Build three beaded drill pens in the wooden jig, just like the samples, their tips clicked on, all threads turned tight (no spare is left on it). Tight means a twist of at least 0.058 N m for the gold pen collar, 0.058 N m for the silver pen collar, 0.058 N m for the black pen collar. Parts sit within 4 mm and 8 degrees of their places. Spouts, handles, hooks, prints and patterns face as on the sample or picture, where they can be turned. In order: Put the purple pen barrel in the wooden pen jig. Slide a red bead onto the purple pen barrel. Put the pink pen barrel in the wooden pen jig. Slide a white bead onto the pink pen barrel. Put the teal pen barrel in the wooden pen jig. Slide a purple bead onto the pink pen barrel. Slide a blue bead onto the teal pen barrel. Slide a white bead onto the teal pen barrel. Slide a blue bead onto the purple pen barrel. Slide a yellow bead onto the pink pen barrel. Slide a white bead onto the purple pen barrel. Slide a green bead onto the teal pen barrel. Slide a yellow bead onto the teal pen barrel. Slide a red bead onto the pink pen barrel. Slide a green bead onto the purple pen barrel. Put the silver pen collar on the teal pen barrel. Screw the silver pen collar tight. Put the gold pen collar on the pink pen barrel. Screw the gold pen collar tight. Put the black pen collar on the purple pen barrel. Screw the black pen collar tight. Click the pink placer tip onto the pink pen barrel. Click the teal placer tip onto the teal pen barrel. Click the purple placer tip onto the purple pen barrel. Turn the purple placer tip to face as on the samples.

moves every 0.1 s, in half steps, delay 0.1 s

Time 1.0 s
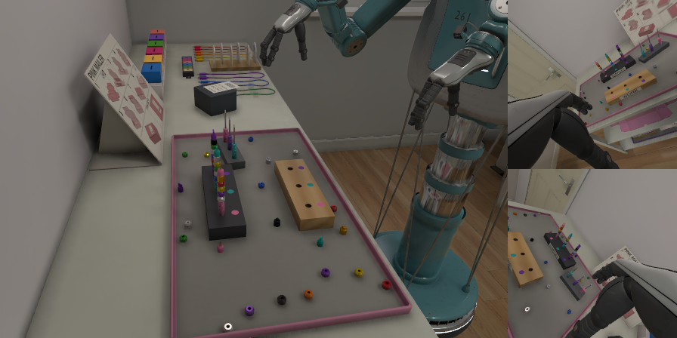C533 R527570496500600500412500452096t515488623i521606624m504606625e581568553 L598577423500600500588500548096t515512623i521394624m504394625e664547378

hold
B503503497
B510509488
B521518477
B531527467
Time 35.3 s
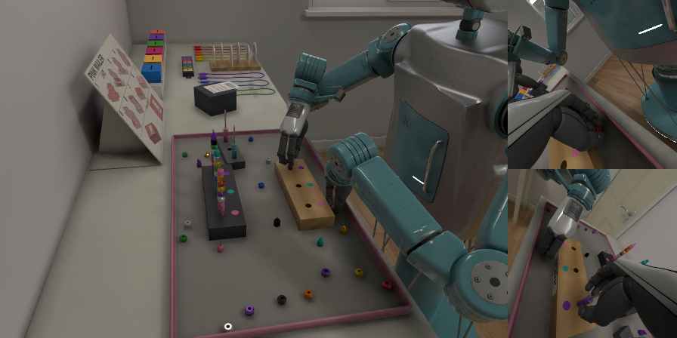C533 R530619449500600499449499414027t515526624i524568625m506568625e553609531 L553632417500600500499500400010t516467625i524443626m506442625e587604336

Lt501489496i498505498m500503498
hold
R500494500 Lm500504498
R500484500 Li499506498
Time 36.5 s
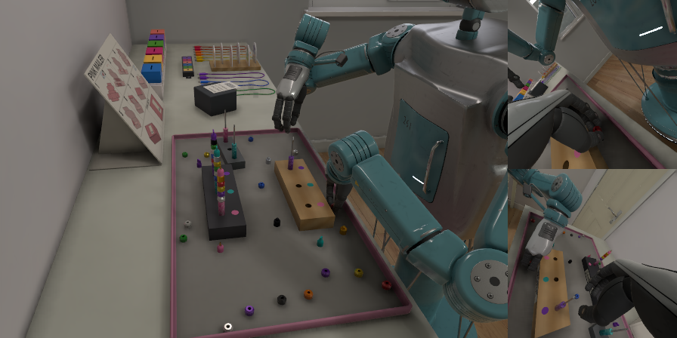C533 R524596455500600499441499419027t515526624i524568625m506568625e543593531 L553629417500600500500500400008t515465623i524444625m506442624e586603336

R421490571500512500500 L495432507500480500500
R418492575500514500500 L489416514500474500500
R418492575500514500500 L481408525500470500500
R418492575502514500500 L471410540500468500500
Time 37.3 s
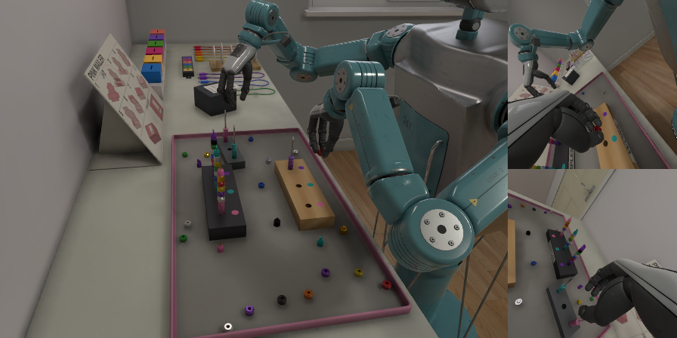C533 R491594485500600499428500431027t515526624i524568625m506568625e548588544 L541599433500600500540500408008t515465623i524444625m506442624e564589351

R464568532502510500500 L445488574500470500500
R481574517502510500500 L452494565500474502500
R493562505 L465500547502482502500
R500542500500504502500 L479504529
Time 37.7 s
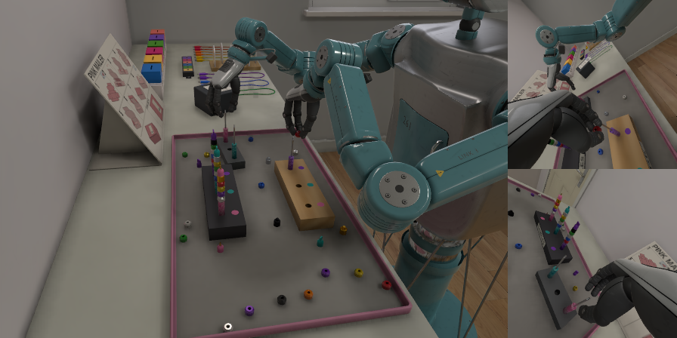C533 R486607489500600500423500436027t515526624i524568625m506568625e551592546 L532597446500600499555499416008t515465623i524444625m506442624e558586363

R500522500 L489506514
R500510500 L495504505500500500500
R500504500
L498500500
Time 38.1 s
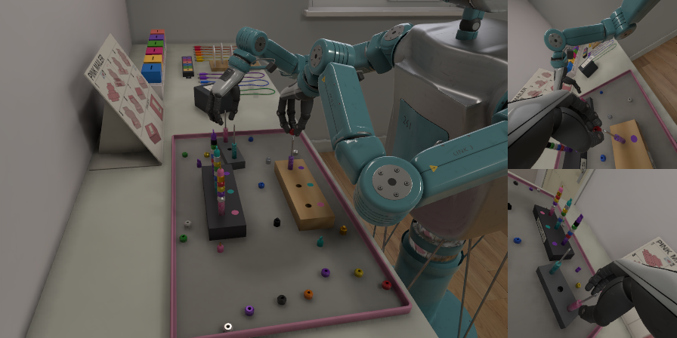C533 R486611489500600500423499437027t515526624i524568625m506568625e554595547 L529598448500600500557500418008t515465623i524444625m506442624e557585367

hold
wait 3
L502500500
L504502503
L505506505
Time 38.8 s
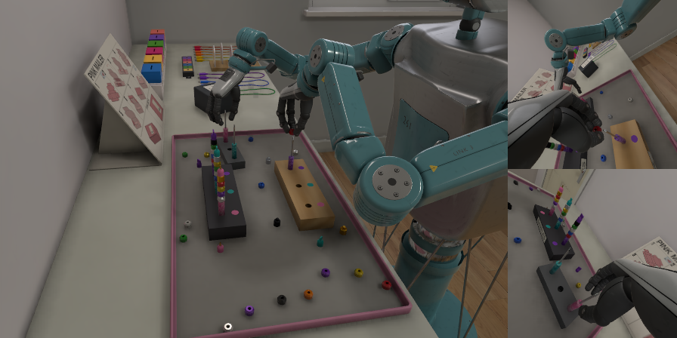C533 R486611489500600500423499437027t515526624i524568625m506568625e554595547 L529598448500600500556500417008t515465623i524444625m506442624e557585367

L507508507
L505508505
L504510503
L500512500
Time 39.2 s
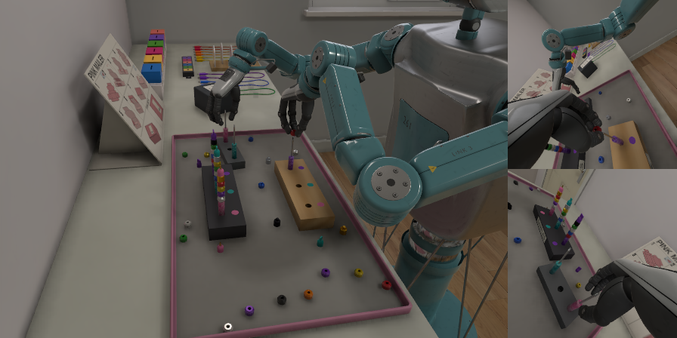C533 R486611489500600500423499437027t515526624i524568625m506568625e554595547 L531600450500600500556500417008t515465623i524444625m506442624e557587367

L500512498
L500512498
L500512500
hold
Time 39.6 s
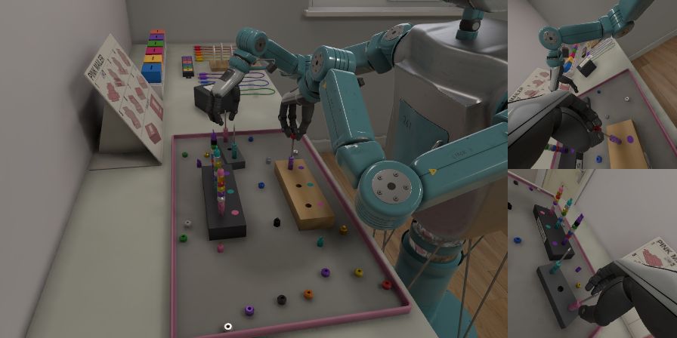C533 R486611489500600500423499437027t515526624i524568625m506568625e554595547 L531602449500600500556500417008t515465623i524444625m506442624e558588367

hold
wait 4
L498500500
hold
hold
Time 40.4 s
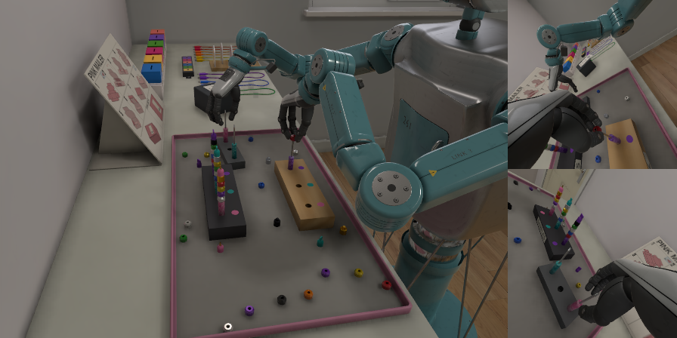C533 R486611489500600500423499437027t515526624i524568625m506568625e554595547 L530603449500600500556500417008t515465623i524444625m506442624e558588367

hold
R502512500 L500506500
R502524500 L500512500
R502532500 L502526500
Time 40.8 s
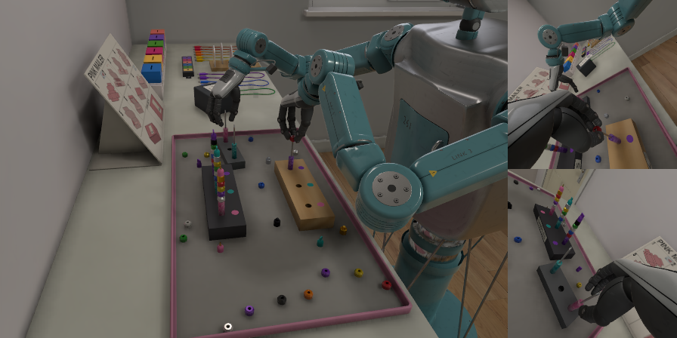C533 R486613489500600500423499437027t515526624i524568625m506568625e554595547 L530604449500600500556500417008t515465623i524444625m506442624e558588366

R500532500 L502536500
R500528500 L500540498
R500518500t500502500i500498500m500498500 L500538500
R500508500t500504500i500496500m500495500 L500530500
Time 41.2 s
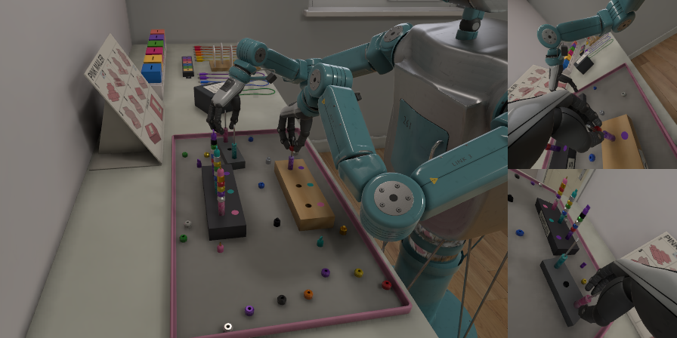C533 R487619489500600500423499437026t515526624i524567625m506568625e556598547 L530612449500600500556500417008t515465623i524444625m506442624e560593365

L502522500t501494498i499504498m500503499
Rt500503500i500496500m500495500 Lt500498500i500501500m500501500
Rt500503500i500496500m500495500 L500502500t500501500i500499500m500499500
Ri500496500m500495500 Lt500501500i500499500m500499500
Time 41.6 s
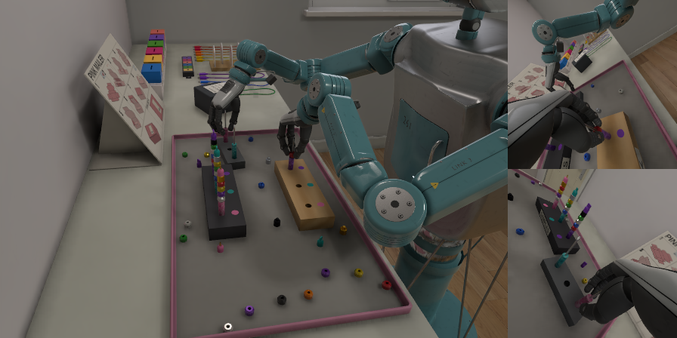C533 R487619490500600500423499437016t515531624i524562625m506561625e556598547 L531615449500600500556500417010t515466624i524443625m506441625e561595365

Rt500503500i500496500m500495500 Lt500501500i500498500m500498500
Rt500503500i500496500m500496500 Lt500502500i500497500m500497500
Rt500503500i500496500 Lt500506500i500492500m500494500
Rt500504500 Lt500506500i500491500m500494500
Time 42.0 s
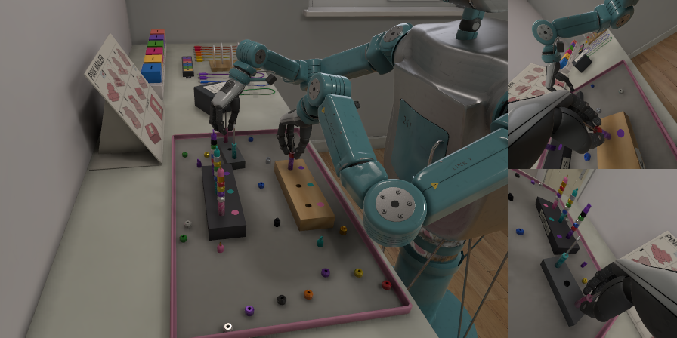C533 R487619490500600500423499437009t515533624i524557625m506557625e556598547 L531615449500600500556500417016t515469624i524439625m506437625e561595365

Rt500502499i500500499
Rt500505498i499498499m500497498 Li500497500
Rt501507498m500496498 Lm500499500
Ri499497499m500495498 Lt500501501
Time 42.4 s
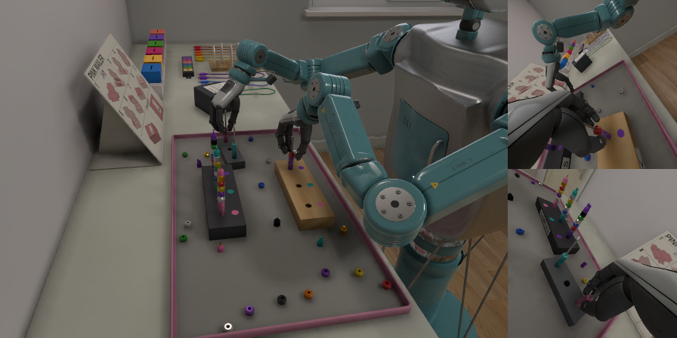C533 R487619490500600500423499437007t515535624i524557625m506556625e556598547 L531615449500600500556500417026t515473624i524432625m506433625e561595365

Ri499496499 L500498500
Rt500507498 L500490500
Rt500508498 L500478500
R500492500 L500456500500498500500
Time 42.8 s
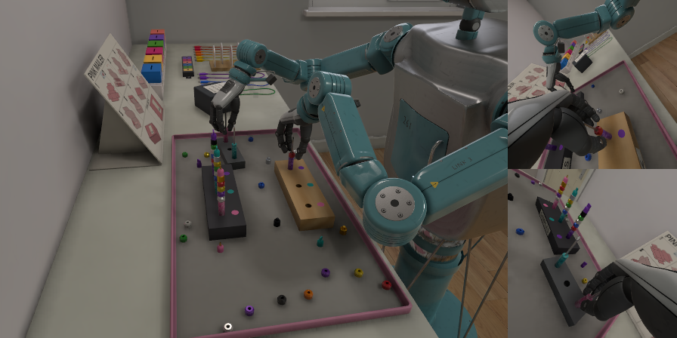C533 R487619490500600500423499437006t515535624i523557625m506555625e556598547 L531613449500600500556500417027t515474625i524432625m506433625e561594365

R500482500m500495498 L500436500500494500500
R500470500i499496499 L499416496500488500500
R500464500 L496408485500484500500e479440504
R500466500t500509497 L489422468500482500500e486432477
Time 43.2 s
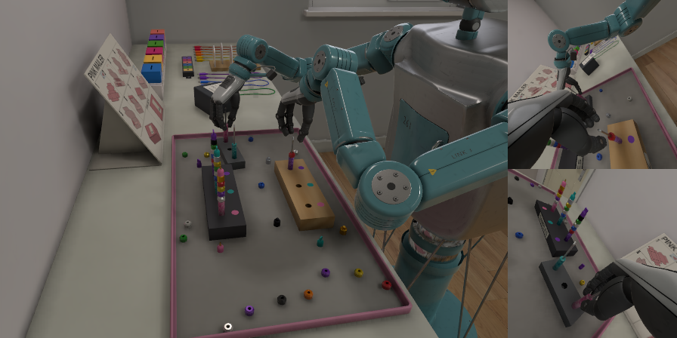C533 R486615490500600500423499437006t515535624i523557625m507555625e555597547 L530599449500600500561500421027t515474625i524432625m506433625e557588367

R502468498 L485448449500482500500e497446457
R503456494i500495498 L476484427500482500500e514480442
R506438489500498500500 L471510412500482500500
R517422473500496500500t501510497m499494497 L468526403500480500500
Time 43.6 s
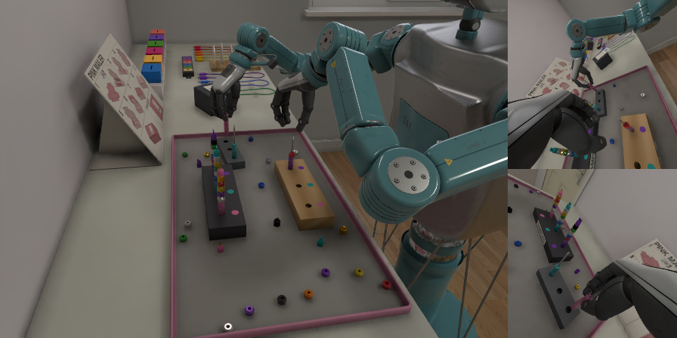C533 R487604489499600500423499436005t515535624i524556625m507555625e552592546 L526591434500600500572500431027t515474625i524432625m506433625e559579355

R528418454500494500500 L469530399500480500500
R540430436500494500500 L469532399500480500500
R550450423500494498500 L467532399500478500500e546526445
R556472412500494498500 L467534401498478500500
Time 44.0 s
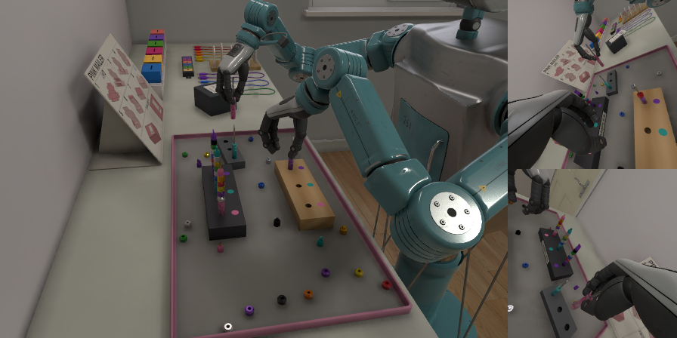C533 R495590476500600500426500433005t515535624i524556625m506555625e544587539 L519597413500600501582501443027t515474625i524432625m506432625e568584342

R559488409 L469532401498480500500
R559502409500496500500 L469532399500480500500
R559512409500494500500 L467532399500478500500
R559518409498494500500 L467532401500478500500
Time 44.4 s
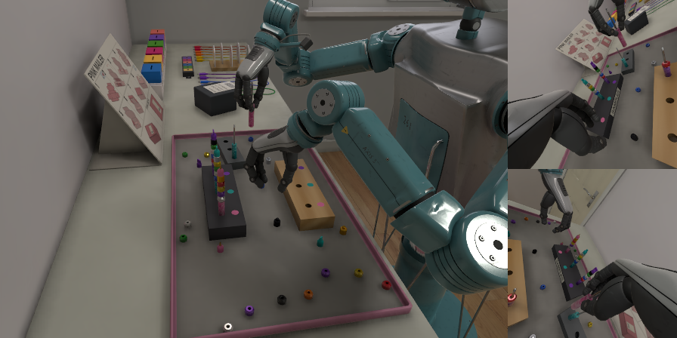C533 R507590457500600500428500431005t515535624i524556625m506555625e539588528 L512604392500600501590500456027t515474625i524432625m506432625e578587332

R559522409498494500500e484498451 L469532401498478500500
R559526409500494500500e484494451 L469532401498478500500
R558528411500494500500 L468532401500480502500
R556530410498494500500 L469534399500480502500
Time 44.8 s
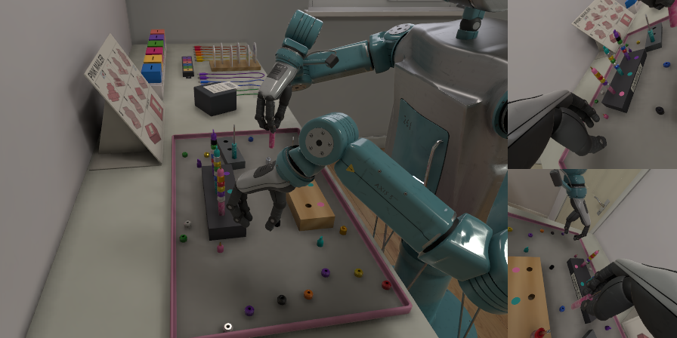C533 R520595438499600500431500428005t515535624i524556625m506555625e536588516 L505611371500600500595500470027t515474625i524432625m506432625e585587326

R556532412498494498500 L469534399500478500500
R556534414500494500500 L468534403500478500500
R553536416500494500500e496492440 L468534405500480500500
R545536427e491472460 L472532416498484502500
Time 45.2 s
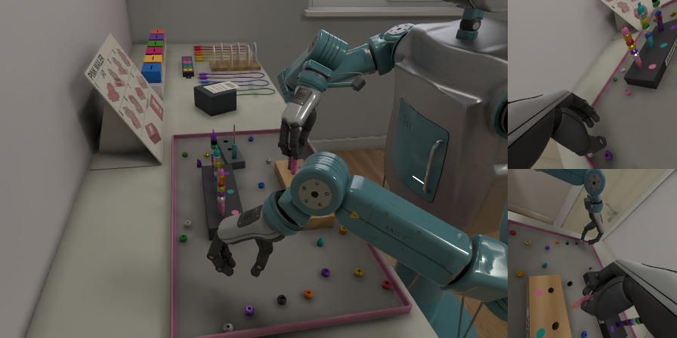C533 R531602420500600500434500425005t515535624i524556625m506555625e536590501 L499618350500600501599500485027t515474625i524432625m506432625e589588324

R534536445498498500500e495482471 L477528433498488502500
R522530467498498500500e501500480 L485522457
R511522484e504508490 L492514476500498500500
R503512494 L496506489
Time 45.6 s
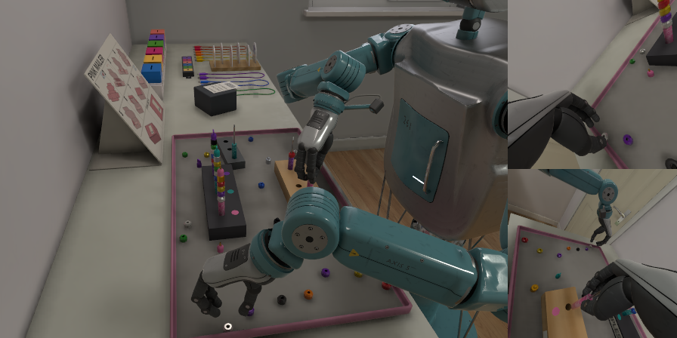C533 R536608411500600500435500424005t515535624i524556625m506555625e536588496 L495623340500600500600500490027t515474625i524432625m506432625e589588324

hold
R500502500
L500500500
hold
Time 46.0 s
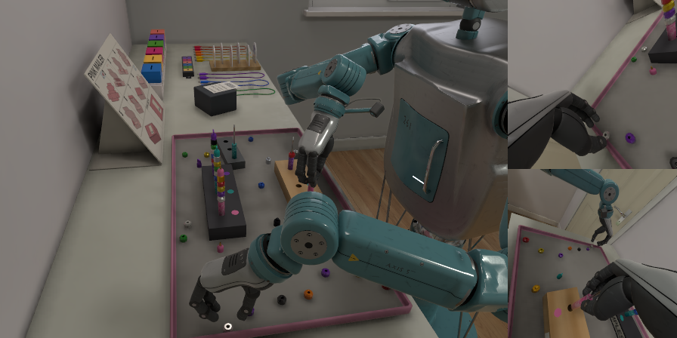C533 R537609411500600499435499424005t515535624i524556625m506555625e536588496 L495623339500600500600500490027t515474625i524432625m506432625e589588325

hold
R500502500
R500506500
R500510500
R500512500
R500512500
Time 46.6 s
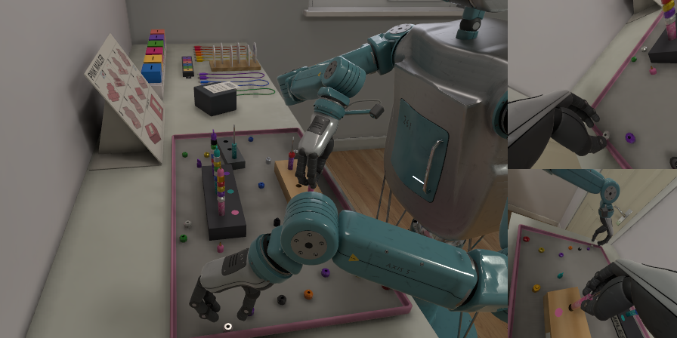C533 R537610411500600499435499424005t515535624i524556625m506555625e536589496 L495623339500600500600500490027t515474625i524432625m506433625e589588325

R500512500
R500512500
R500512500
R500510500
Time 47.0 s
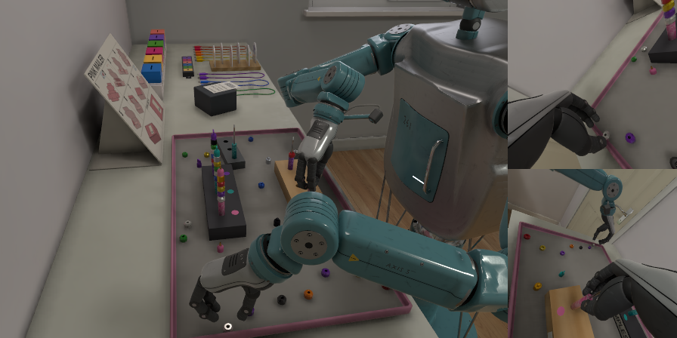C533 R537613411500600499435500424005t515535624i524556625m506555625e537591497 L495623339500600500600500490027t515474625i524432625m506432625e589588325

R500510500
hold
hold
hold
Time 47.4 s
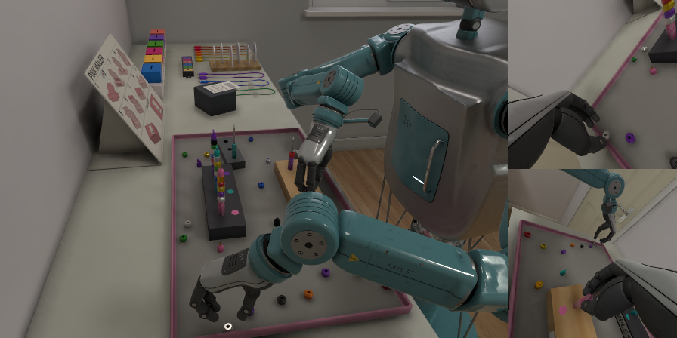C533 R537615411500600499435499424005t515535624i524556625m506555625e537592497 L495623339500600500600500490027t515474625i524432625m506432625e589588325

R500508500 L497512504
R500514498 L495524505
R500518498 L497534506
R500516498t501508498i499497499m500496499 L499536504
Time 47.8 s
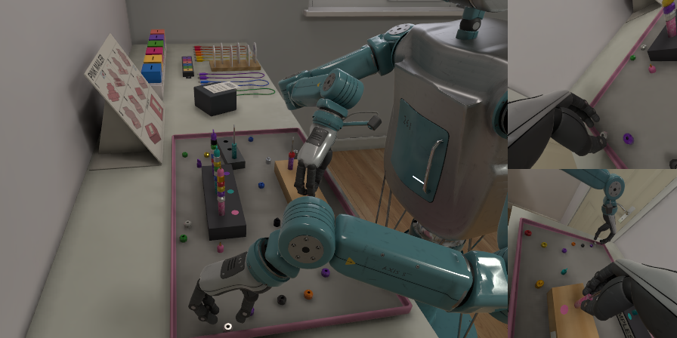C533 R537617411500600499435500424005t515535624i524556625m506555625e537593498 L494627340500600500600500490027t515474625i524432625m506432625e589590325

R500510500t500503499i500499499m500499499 L500530502
Rt500499500i500501500m500501500 L498518502
Rt500499500i500501500 L500510500
Rt500498500i500502500m500502500
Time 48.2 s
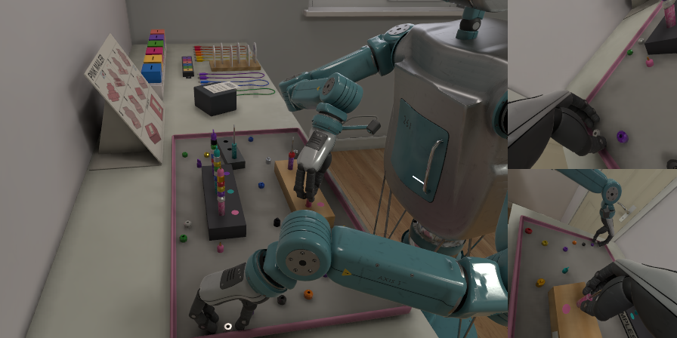C533 R537618411500600499435499424008t515534624i525557625m506556625e538594498 L494632340500600500600500490027t515474625i524432625m506432625e589592326

Rt500498500i500503500m500502500
Rt500494500i500506500m500507500 Lt500496500i500503500m500502501
Rt500493500i500509500m500510500 Lt500494500i500505500m500504501
Rt500495500 Lt500494500i500505500m500505500
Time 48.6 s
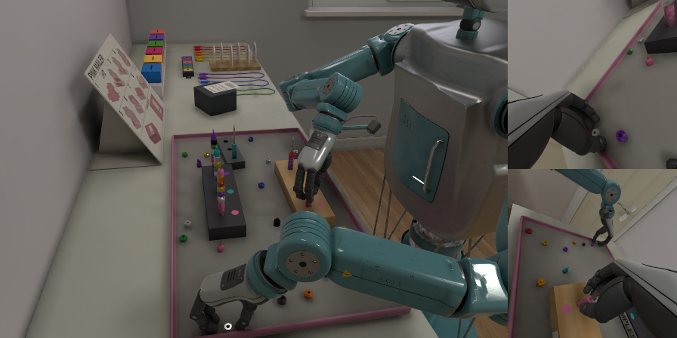C533 R537618411500600499435499424020t515528624i524563625m506563625e538594498 L495632340500600500600500490022t515471625i524435625m506434626e589592326

Lt500495500i500505500m500505500
Lt500495499i500502500m500503499
Ri499501500 Lt501490497i499504499m500504498
R500498500 Lt500499500i500501500m500501500
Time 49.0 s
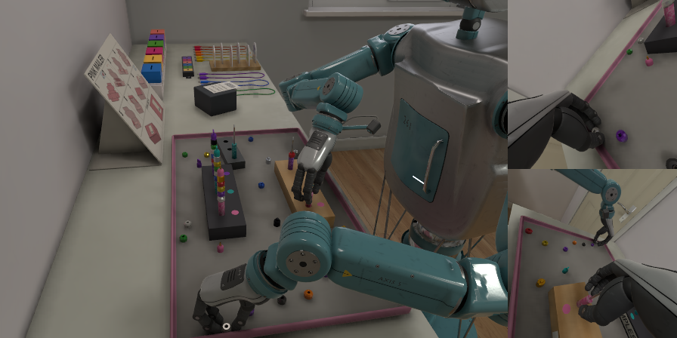C533 R537618411500600499435499424026t515526624i524567625m506568625e538594498 L494632340500600500600500490013t515467624i524439625m506439625e589592326

R500490500
R502478500 Lm500502500
R500454500 Lt499501500
R500434500500498500500 L500500502
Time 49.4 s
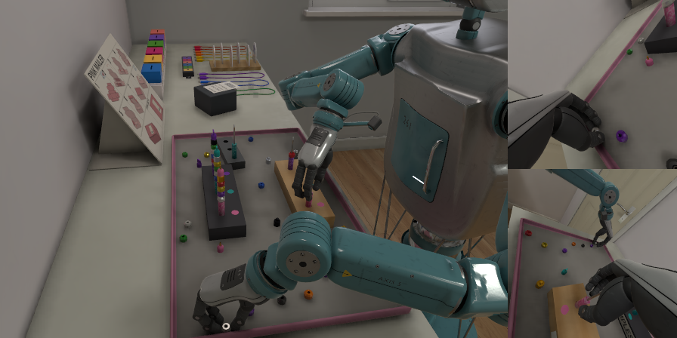C533 R537615411500600499435499424027t515526624i524568625m506568625e537593498 L494632340500600500600500490012t515467625i524440625m507439626e589592326

R498422502502496500500e480444488 L501500508
R495420507502494500500e475426502 L502500514
R479436525500496500500e481440525 Lt500499499
R466462545500496500500e491472549 Lt500501499i500498500m500499500
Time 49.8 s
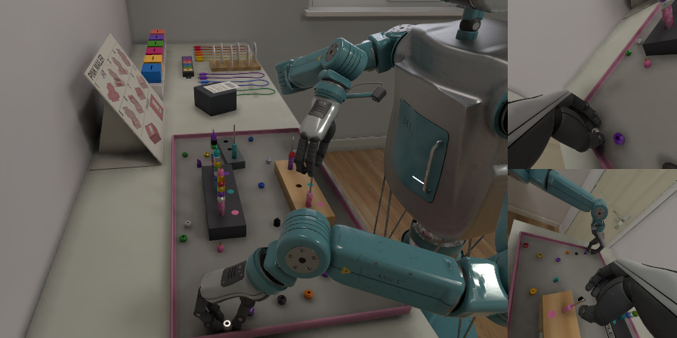C533 R536599412500600500437500422027t515526624i524568625m506568625e534582496 L495632342500600500600500490013t515468625i524440625m507440625e589592326

R450484564500496500500e497496573 L500500502t500506499i500494500m500494500
R438496578500494500500 Lt500507500i500494500m500493500
R430500587500494500500 Lt500504500
R430500589500494500500 L500498498m500498500
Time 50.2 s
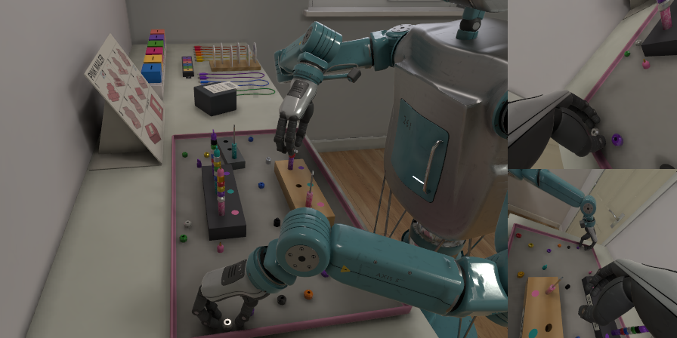C533 R523596429500600499441499420027t515526624i524568625m506568625e533579514 L495632343500600500600500490025t515474624i524434625m507433625e589592326

R432500588500494500500 L501500496
R432500588500494500500 L499500494t500497501i500503500m500503500
R430502587500494500500 Lt500496501i500505500m500505500
R430502587500496500500 Lt500495500i500505500m500505500
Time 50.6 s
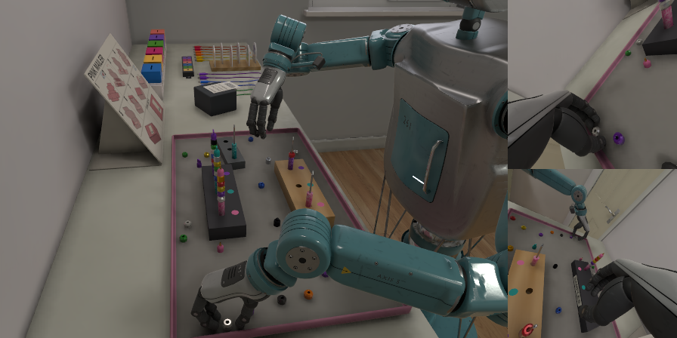C533 R510596445500600499444499417027t515526624i524568625m506568625e537580527 L495632342500600500600500490023t515472624i524435625m507434625e589592326

R433502584502496500500 L500500500t500494500i500505500m500505500
R437504580502494500500 Lt500495500i500505500m500505500
R450518564 Lt500495500i500506500m500505500
R466536545500496500500 Lt500498499i500501499m500501499
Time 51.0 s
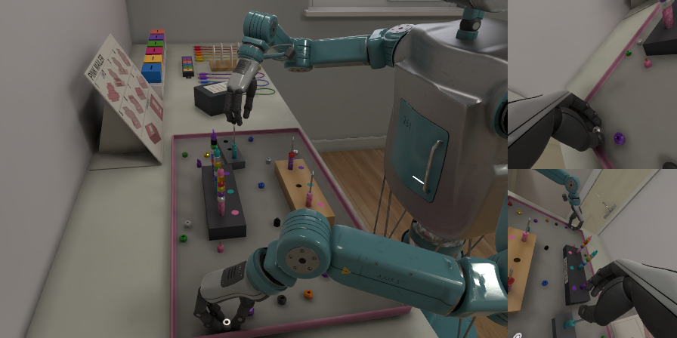C533 R497597462500600499447499415027t515526624i524568625m506568625e541579538 L494632342500600500600500490011t515467625i524441626m507440626e589592326

R482554523500496500500 Lt500494498i499501499m500503498
R492562509 L500498500t501490496i499503498m499505497
R498552500502498500500 L502490502t501489496m499506497
R500532498 L505480507t500492498m500506498
